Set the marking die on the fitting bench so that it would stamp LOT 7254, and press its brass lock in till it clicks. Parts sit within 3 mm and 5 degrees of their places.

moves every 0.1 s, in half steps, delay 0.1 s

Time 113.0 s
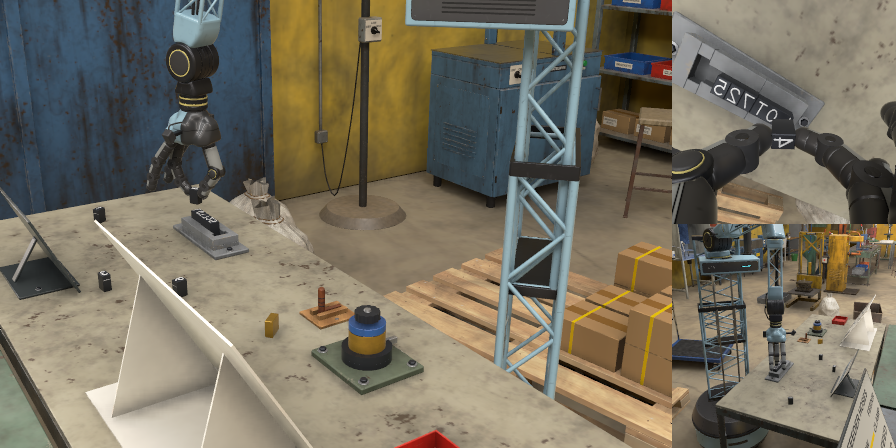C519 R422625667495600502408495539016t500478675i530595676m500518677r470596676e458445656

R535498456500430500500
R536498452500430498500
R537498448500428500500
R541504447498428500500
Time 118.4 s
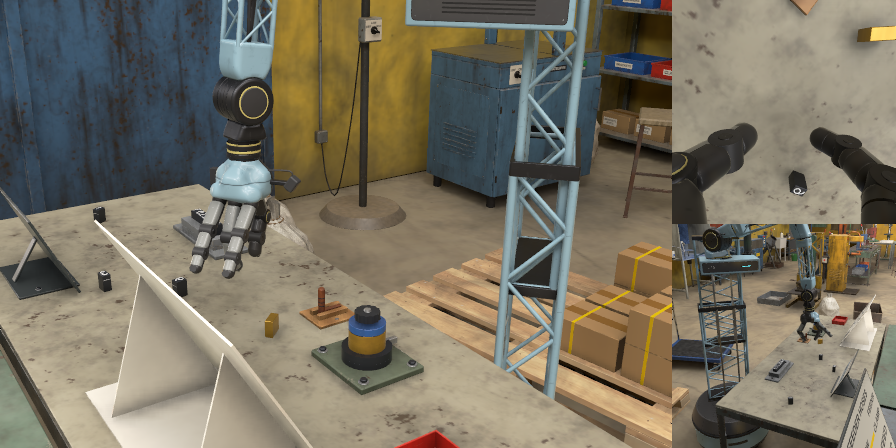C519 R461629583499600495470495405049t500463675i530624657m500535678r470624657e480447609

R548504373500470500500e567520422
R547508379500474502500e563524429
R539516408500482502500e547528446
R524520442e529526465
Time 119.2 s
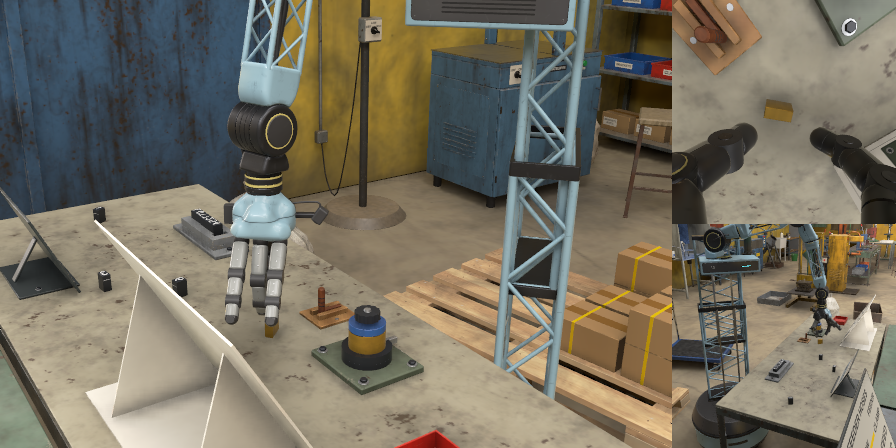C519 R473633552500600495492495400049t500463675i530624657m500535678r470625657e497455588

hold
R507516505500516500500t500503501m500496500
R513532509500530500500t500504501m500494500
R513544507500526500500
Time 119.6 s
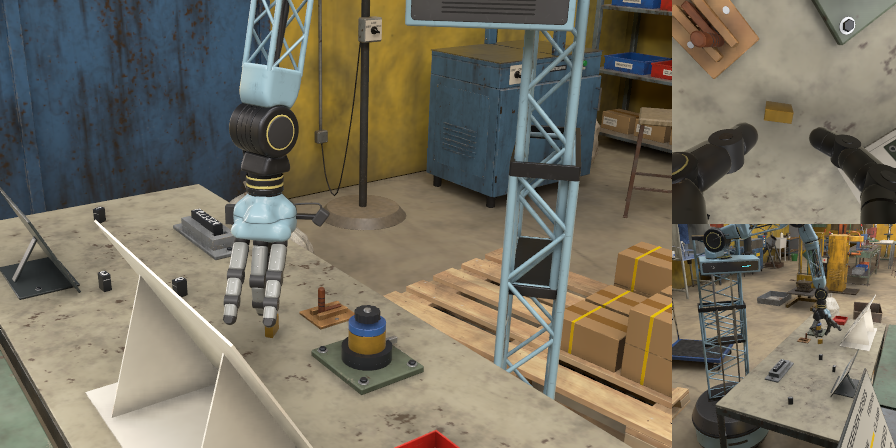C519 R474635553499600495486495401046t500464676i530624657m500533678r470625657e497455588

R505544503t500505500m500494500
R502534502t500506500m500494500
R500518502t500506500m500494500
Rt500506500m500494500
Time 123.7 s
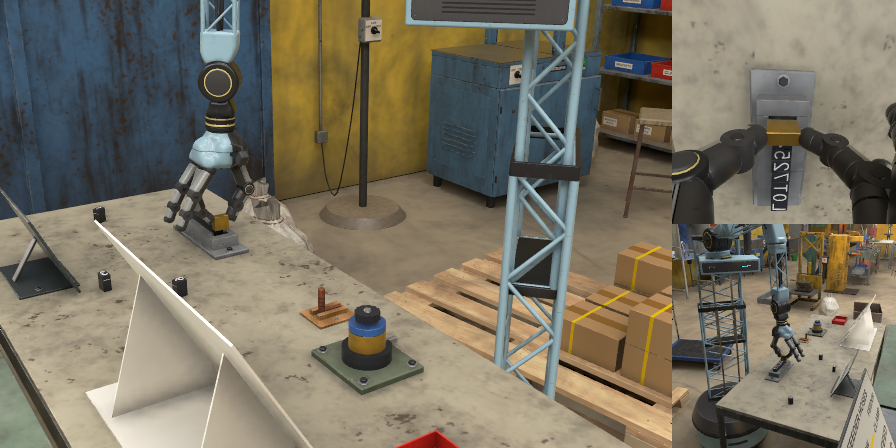C519 R438632647495600496418494444026t500474675i530599675m500523678r470599675e457448658

R500510502
R497510504
R497510504
R500510502
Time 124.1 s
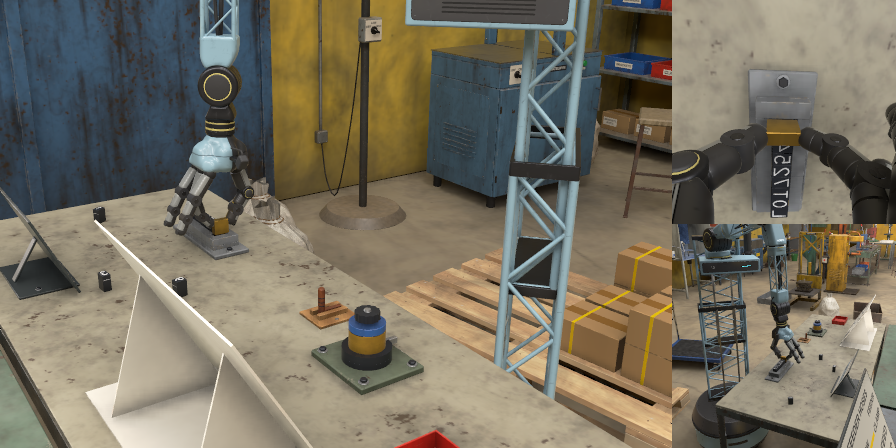C519 R438635647496600495418494444026t500474675i530599675m500523678r470599675e456451659

R502510500
R502510500
R502510500
hold
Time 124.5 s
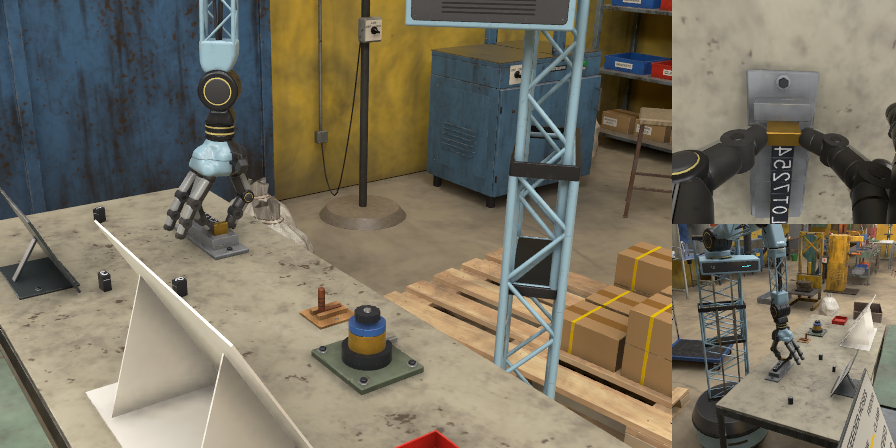C519 R438637647496600495418494444026t500474675i530599675m500523678r470599675e455453659

hold
hold
R500500500t500508497m500486495
R500502500t500502499m500497499
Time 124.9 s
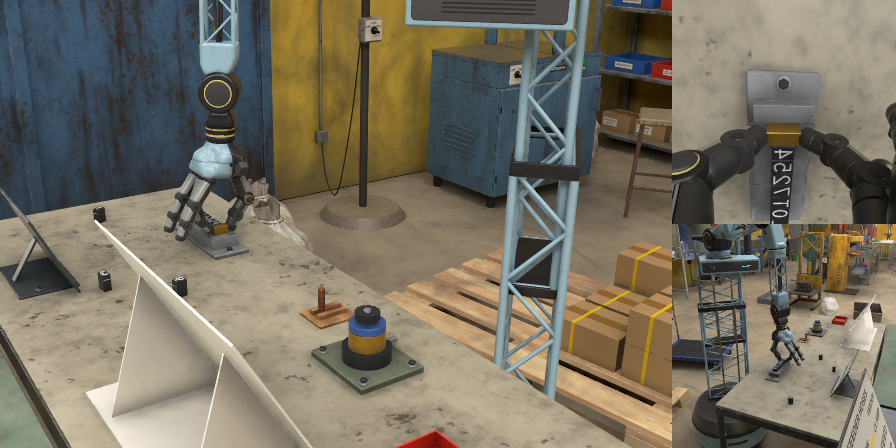C519 R438638647495600495418494444026t500474675i530599675m500523678r470599675e455453659

Rt500499500m500501500
R502498500
R502492500t500498500
R500486500m500500499
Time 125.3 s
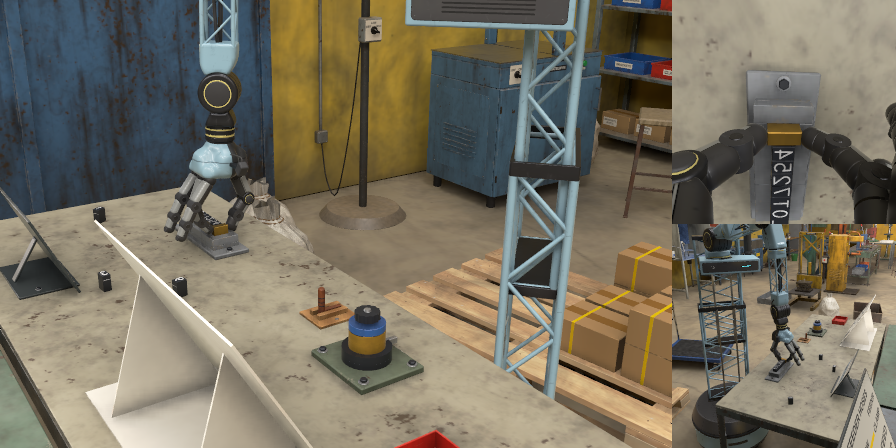C519 R438638647496600495418494444030t500472675i530599675m500526678r470599675e455454659

R500478502t500496500m500503500
R502474502t500494500i500511494m500507500r500510494
R515476509i500518488r500518489
R531484518i500517488r500519487
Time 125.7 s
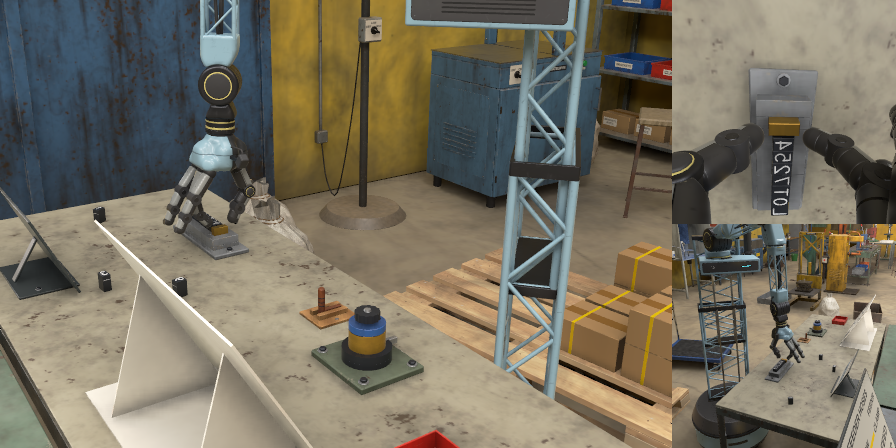C519 R438633647495600495418493444038t500468675i530606672m500530678r470604672e456450659

R536498522i500508494
R529508518i500507494r500509492
R516510511i500506495r500506495
Ri500505496r500505496
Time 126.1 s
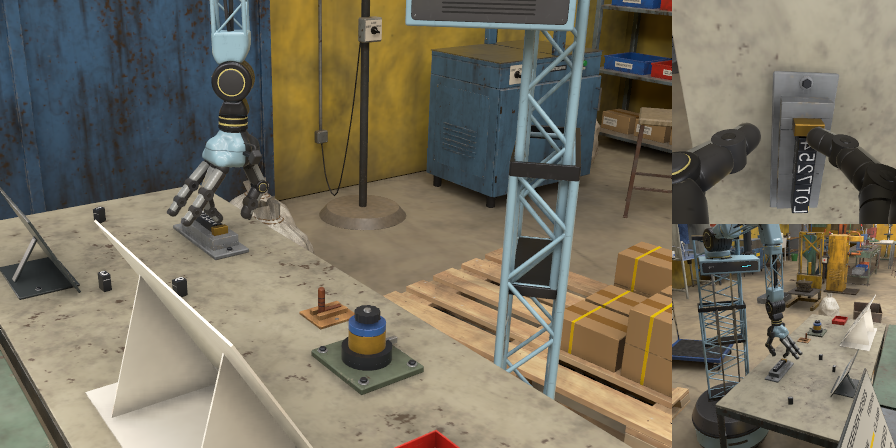C519 R445633651495600495418493444043t500466675i530615665m500532678r470621660e456448662

Ri500506495
R500500500i500505496
Ri500505496
Ri500505496
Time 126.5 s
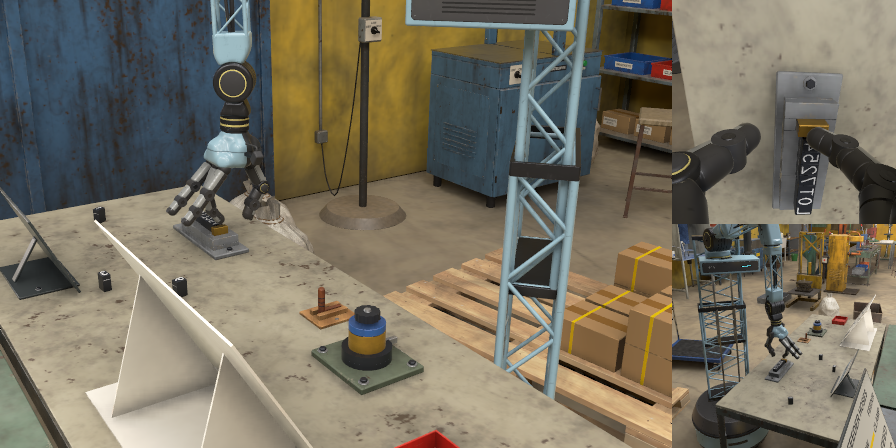C519 R445633651495600495418494444043t500466675i530618663m500532678r470625657e456449663

Ri500505496
R500504500i500504496
R500510500
R500514500i500503497
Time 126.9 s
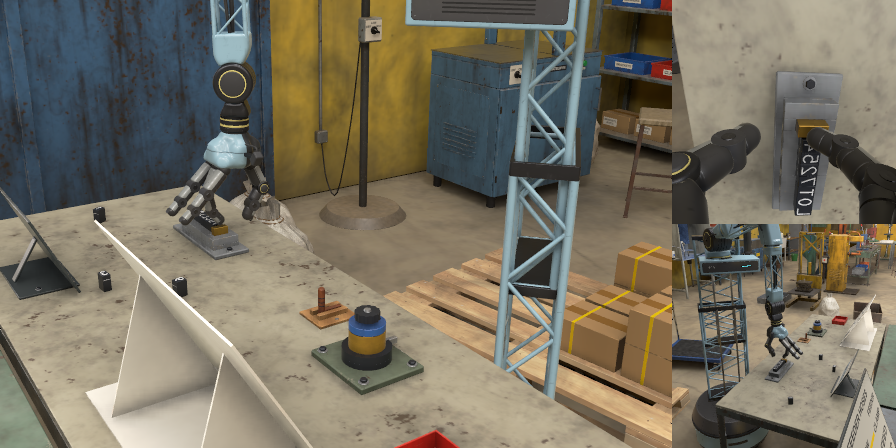C519 R445634651495600495418494444043t500466675i530622659m500532678r470625657e456449662

R502512502
R502514502
R502518500i500504496
R502518500
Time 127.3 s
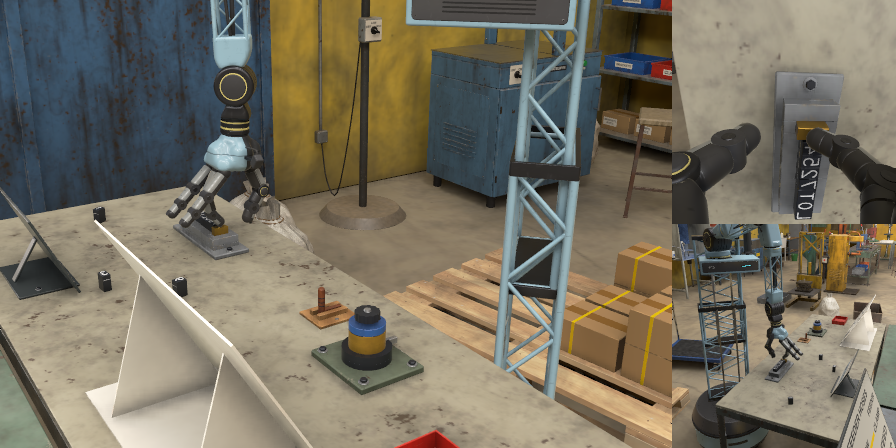C519 R445635651495600495418493444043t500466675i530622659m500532677r470625657e455450663

R500500502500500498500i500504496m500501503
R502498502i500503497m500502503
hold
hold
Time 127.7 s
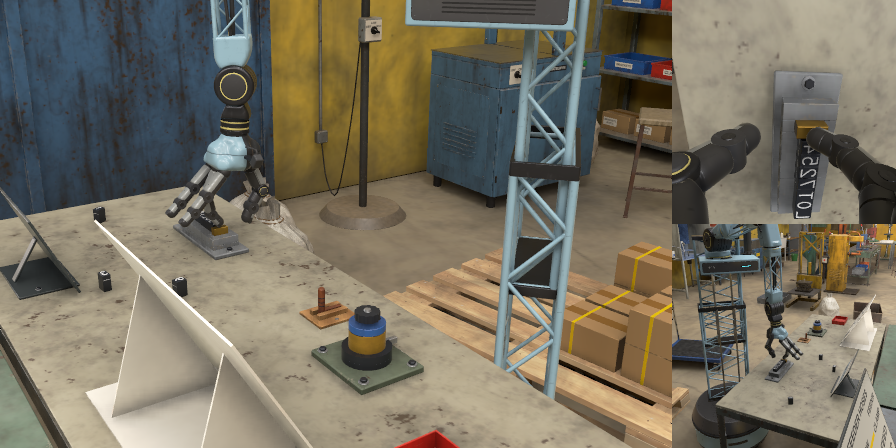C519 R444635651494600494418492444043t500466675i530622660m500532678r470625657e455450664

Rm500501501
Ri500503497
R502498500t500497500m500504501
R504476501t500494500m500508501
R502448500t500491500i500503497m500512500
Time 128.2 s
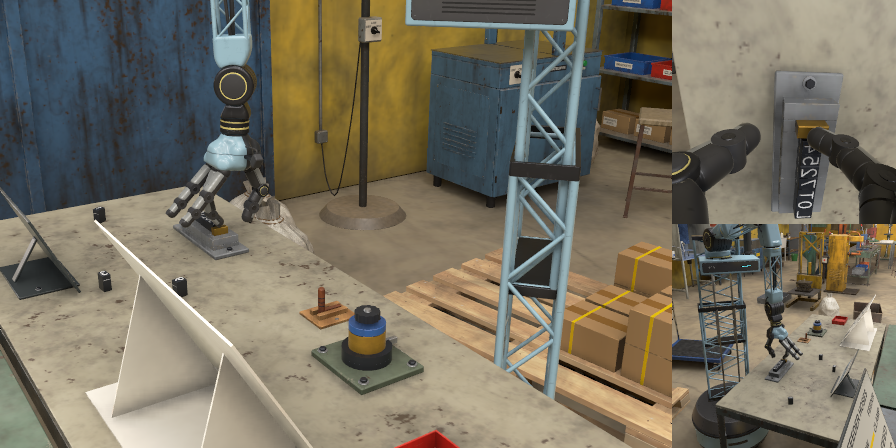C519 R445635651495600495418493444044t500465675i530620661m500533679r470625657e455450664

R498418498t500489500m500510499
R495402497t500488500m500509499
R489396494t500489500i500503497m500508499
R485400491
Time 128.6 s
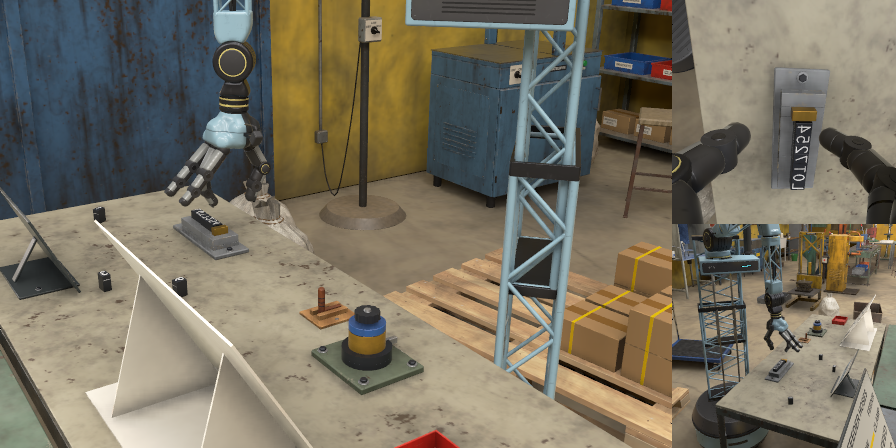C519 R444621651495600495418493444067t500455675i530619662m500545678r470625657e460436663

R485420491i500503497m500503500
R491446494i500507494
R495474497
Ri500508493
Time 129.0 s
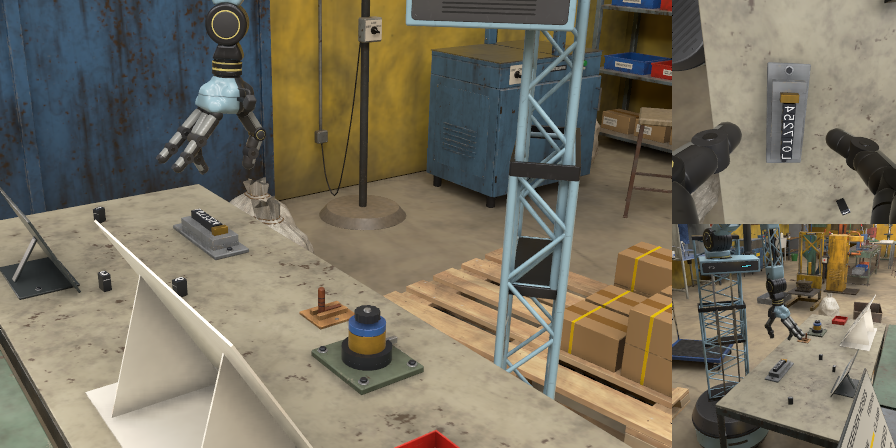C519 R442604649495600495418493444079t500448675i530618663m500550678r470625657e469422663

Ri500503497
hold
hold
hold
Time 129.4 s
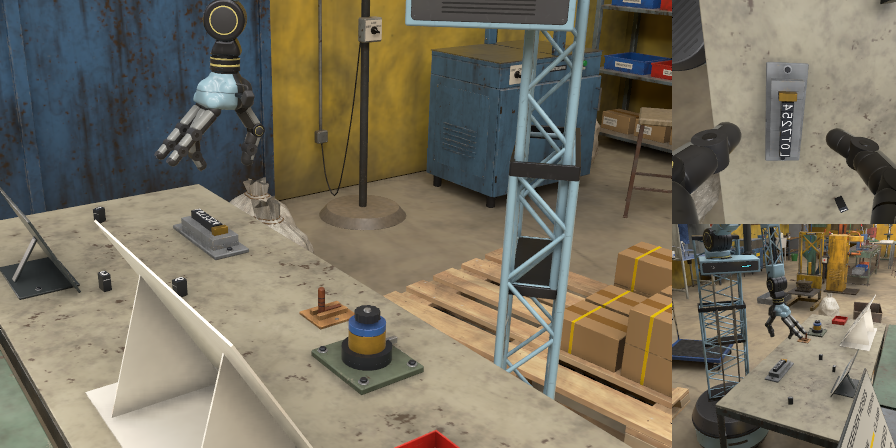C519 R442603649495600495418493444080t500448675i530625657m500551678r470625657e469421662

hold
hold
hold
hold
